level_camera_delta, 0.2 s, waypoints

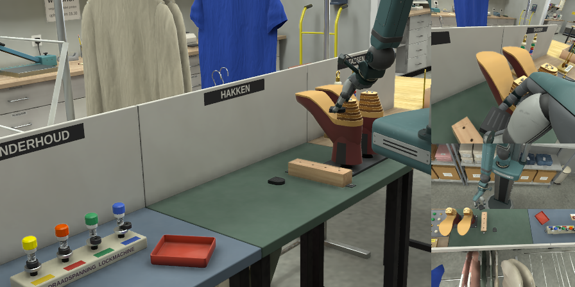R 351 399 1743, -51 85 14, 28 1 96, 25, tips 15 18 125, 15 71 126, 7 45 65. Base. Camera 1440, -1 28 96, 100 4 0

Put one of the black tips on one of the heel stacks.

R533467544500510500485t500507499i501492499m500500499 B500500500
